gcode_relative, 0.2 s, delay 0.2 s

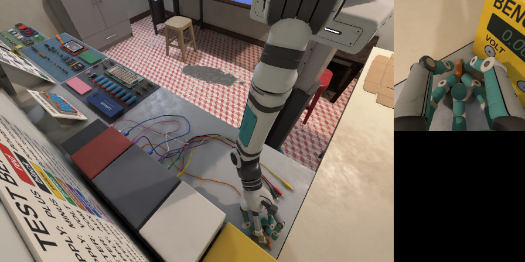R 535 321 14, 36 71 -61, 30 -71 -64, 25, tips 0 -29 147, 27 -9 146, 8 8 146, 12 -17 93, -10 -4 146. Base. Camera 733 250 669, -40 -45 -80, -72 70 -3

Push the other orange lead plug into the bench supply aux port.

G91 G1 X0.0 Y0.0 Z0.0 A0.0 B0.0 C0.0 S22.9
M100 (middle) -1.7 -1.0 -0.6
M100 (little) 1.5 0.8 -0.4
